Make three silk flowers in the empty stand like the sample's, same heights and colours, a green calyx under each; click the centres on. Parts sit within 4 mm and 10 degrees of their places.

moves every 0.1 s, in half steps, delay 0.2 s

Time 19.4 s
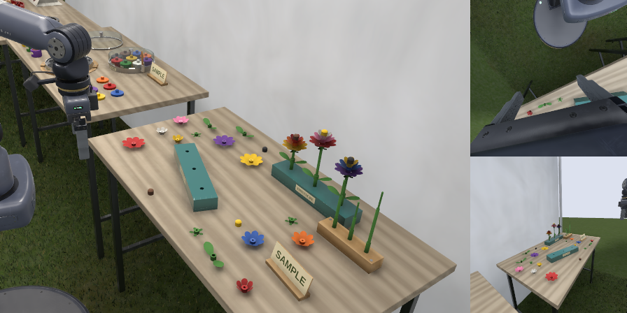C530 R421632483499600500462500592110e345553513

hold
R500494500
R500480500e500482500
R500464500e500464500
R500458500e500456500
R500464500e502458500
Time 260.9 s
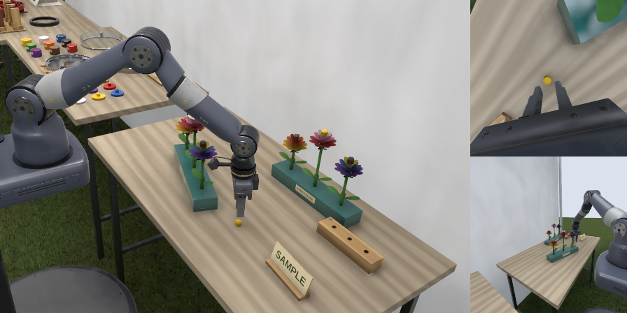C530 R517704521500600500494500600028e453591532

hold
R498496502
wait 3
R498516498
R496532497
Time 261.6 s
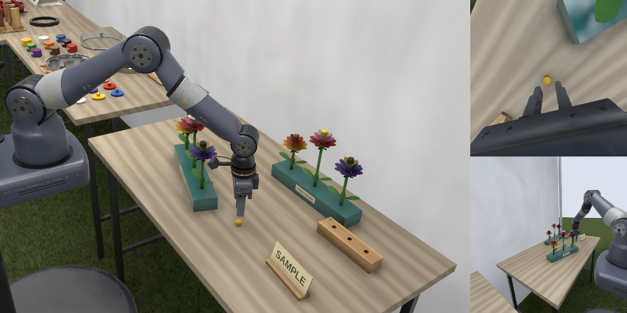C530 R517704521500600500494500600028e452590533

R496536497
R496530497
R498522498
R496514497
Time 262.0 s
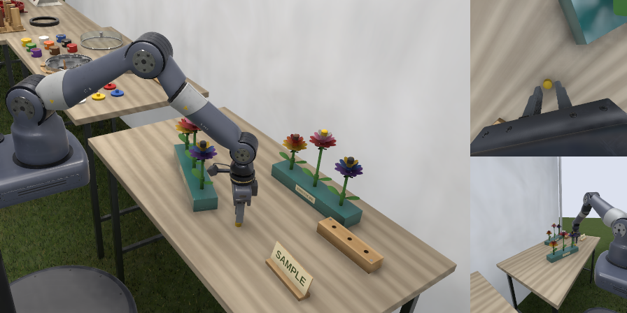C530 R517711521500600500494500600028e454595532

R496508497
R498504500
hold
hold
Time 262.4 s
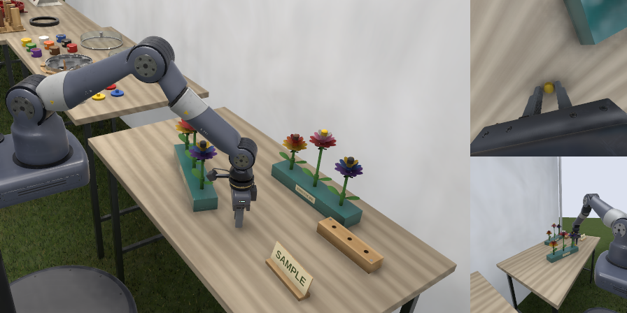C530 R516713521500600500494500600028e455596532

R498498500500500500472
hold
hold
hold
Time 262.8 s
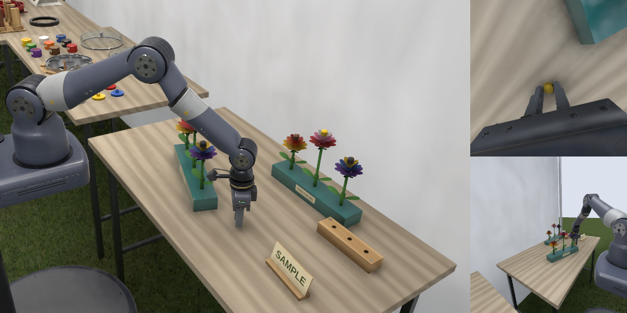C530 R516713521500600500494500600018e455596532

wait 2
R498472502
R499444508
R498422530500496500500
R497416550500494500500
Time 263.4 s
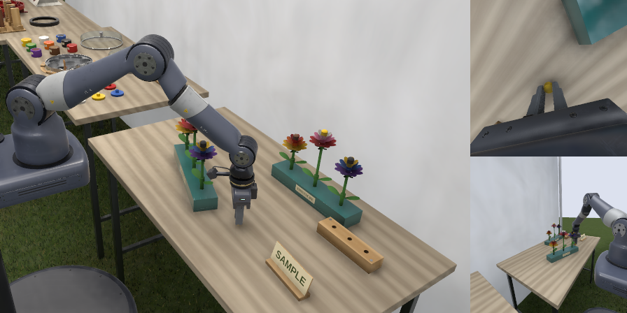C530 R516708521500600500494500600018e453593532

R491414567500492502500
R484420575500492502500
R478426576500492500500
R472426575500490500500
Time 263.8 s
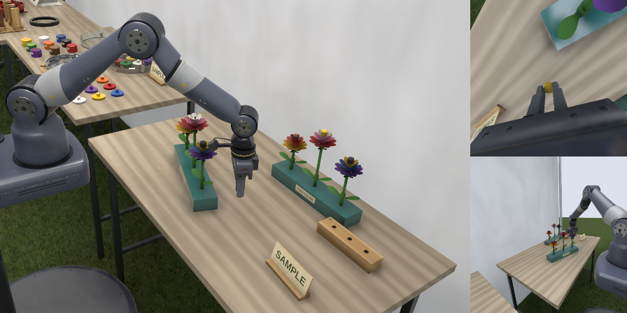C530 R515690535500600500489500599018e447581540

R464426574502490500500
R460428573502490500500
R454428572500490500500
R450430570500490500500
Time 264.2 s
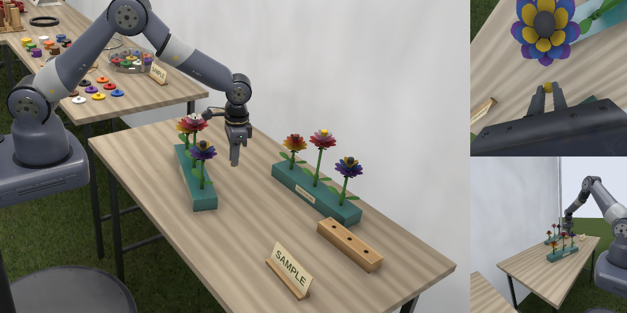C530 R509674551500600500482500598018e437570548

R444432567502490502500
R443432565502492502500
R439436562500492500500
R440444556500494500500
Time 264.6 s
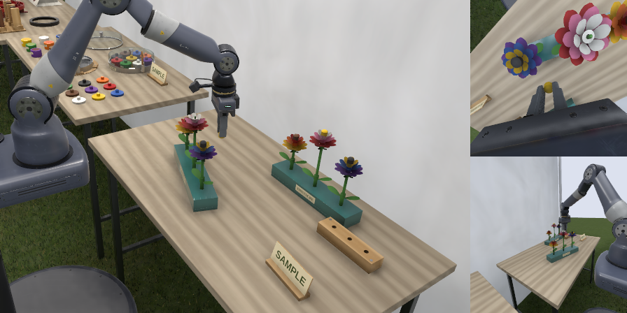C530 R498659566500600500475500597018e425560554

R448460543
R462478529
R480492515
hold
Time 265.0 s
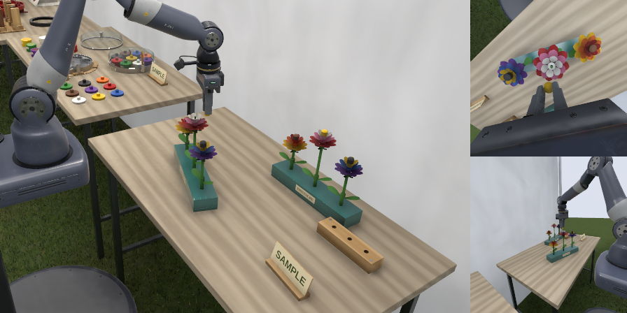C530 R488651577500600500472500596018e415554557

hold
hold
R498500498
hold
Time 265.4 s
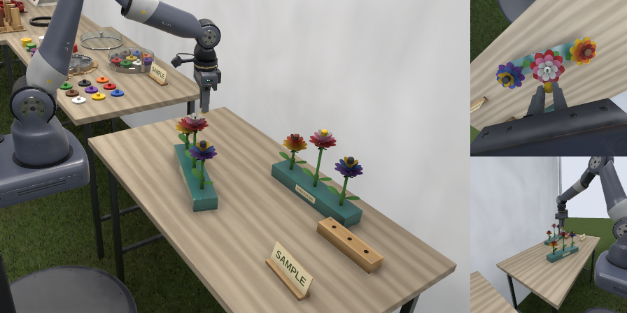C530 R487651577500600500472500596018e414554557

R492500497
R480500497
R472500496
R470504496
R476506497
R486506498
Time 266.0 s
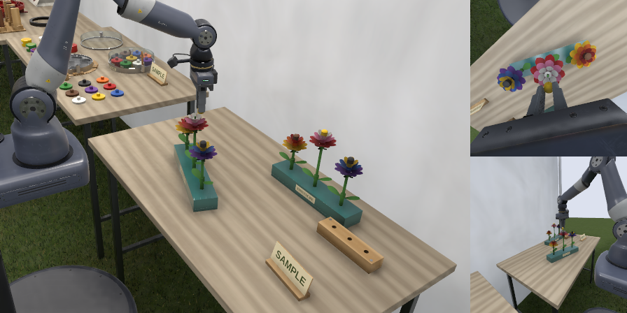C530 R483651577500600500472500596018e411552556

R494508499
R496510499
R498510500
R500512498
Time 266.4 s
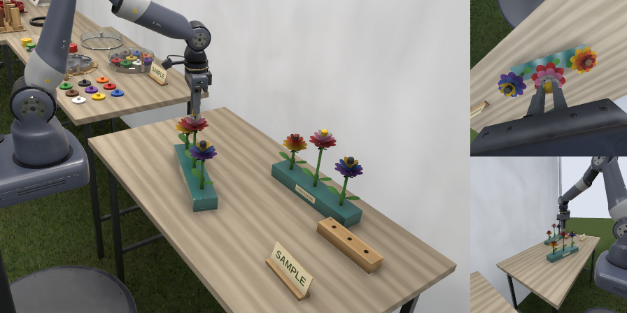C530 R480653577500600500472500596018e410551556

R500510498
hold
hold
hold
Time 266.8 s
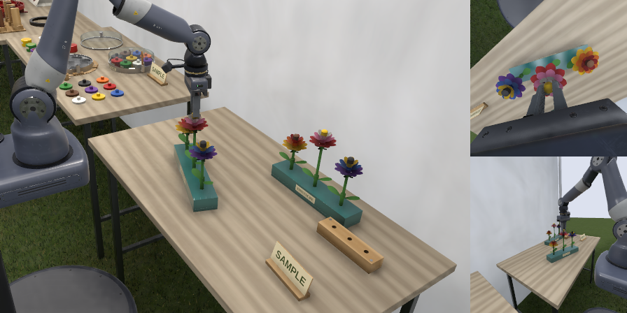C530 R481655577500600500472500596018e411552556

hold
hold
R498500498
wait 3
R500504500
R500512500
R498516498
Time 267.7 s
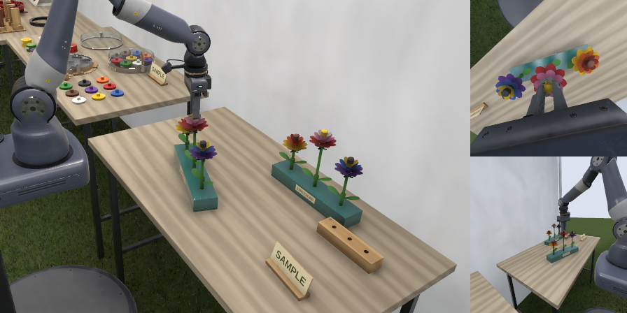C530 R480655577500600500472500596018e411552556

R498524498
R498526498
R496522499
R496510499
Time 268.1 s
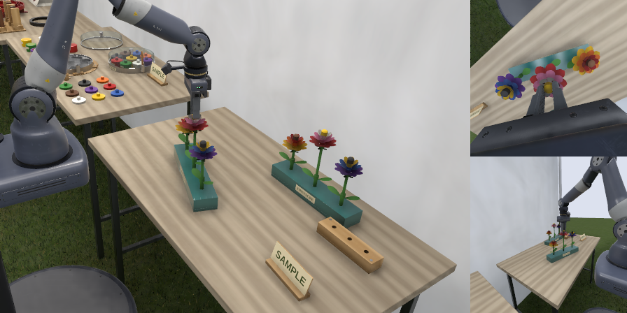C530 R481656577501600500472500596018e412552557

R496500499
R498492498
R498488498
R498490498
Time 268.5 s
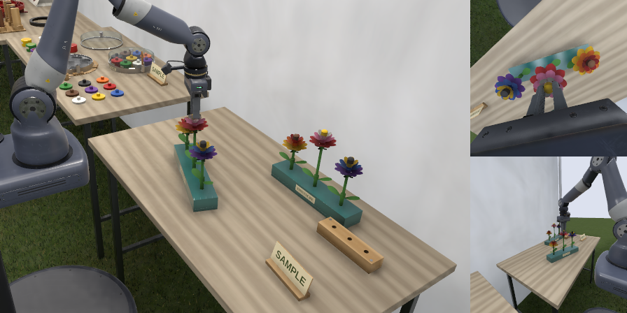C530 R480656577500600500472500596018e411552556

R500494500
R500498500
hold
hold
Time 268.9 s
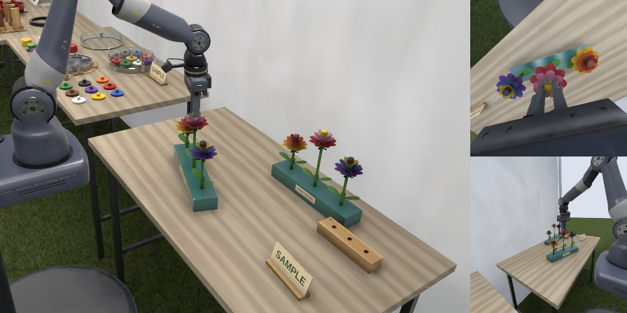C530 R481654577500600500472500596018e411552556

R498504498
R498508498
R498506500
R498502500500500500510
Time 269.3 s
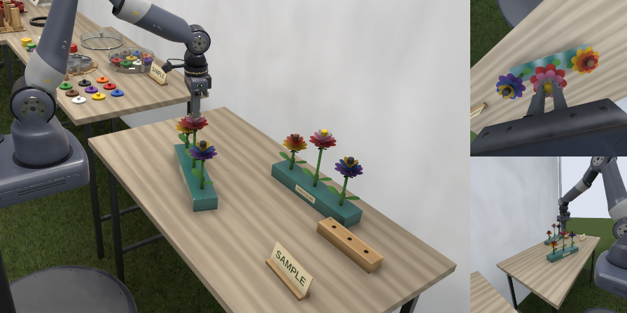C530 R481655577500600500472500596018e411552556

R498500500500500500505
hold
hold
hold
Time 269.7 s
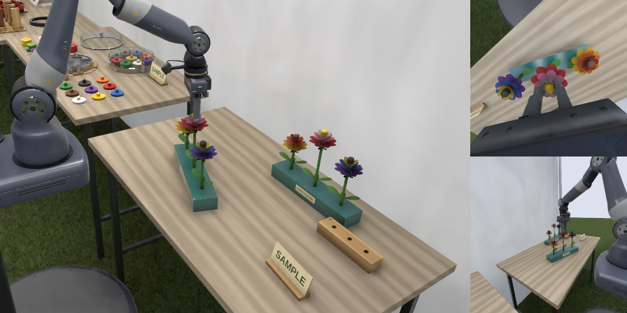C530 R480656577500600500472500596023e411552556

hold
hold
R500480498
R502460498500500500540
R508440501500500500540
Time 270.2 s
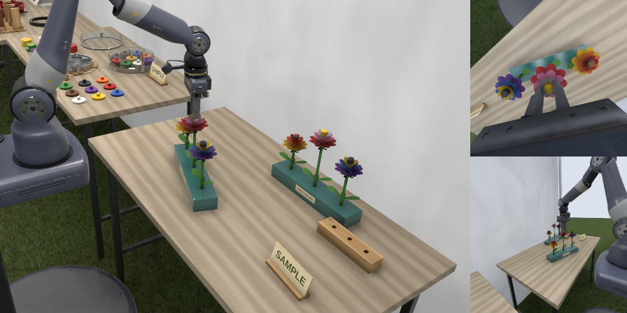C530 R480655577500600500472500596023e410552556

R514428504500500500540
R516424504500500500540
R516424504500500500538
R514436504
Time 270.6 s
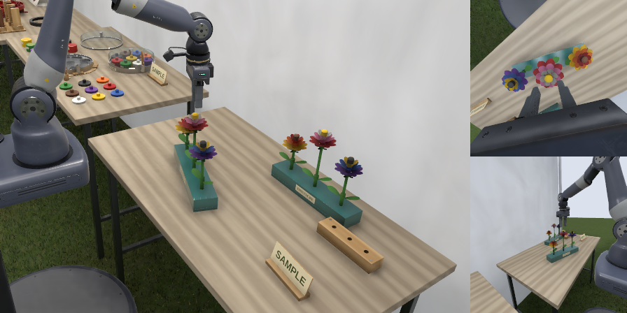C530 R483642577500600500473500596046e407550555

R508456503
R504476501
hold
hold
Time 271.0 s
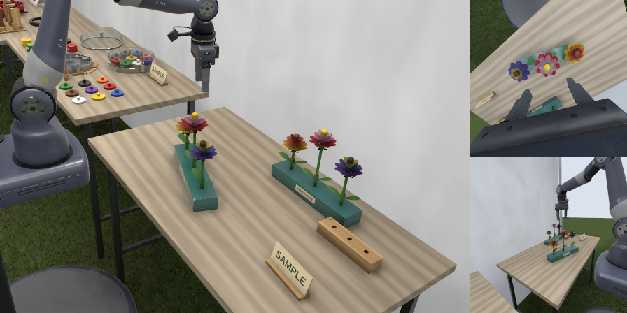C530 R485630578500600500473500596079e406550555

R500500500
hold
hold
hold
hold
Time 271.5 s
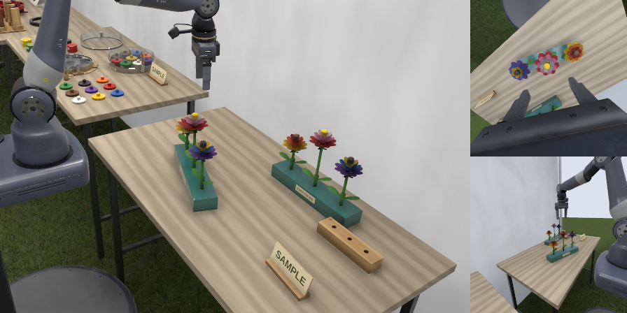C530 R485630578500600500473500596079e406550555

hold
hold
hold
hold
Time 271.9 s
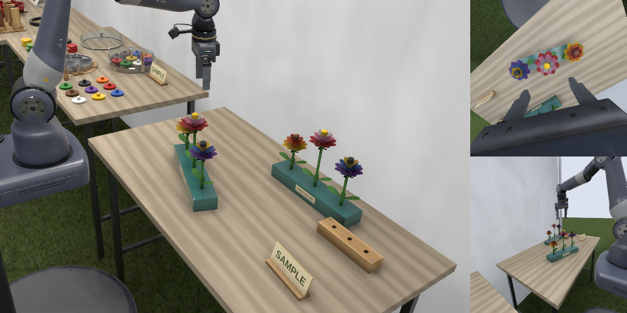C530 R485630578500600500473500596079e406550555

hold
hold
hold
hold
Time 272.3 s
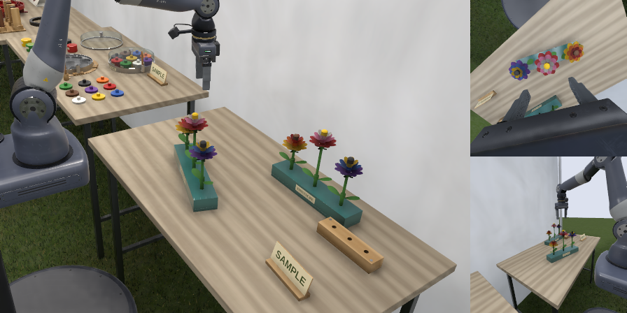C530 R485630578500600500473500596079e406550555

done
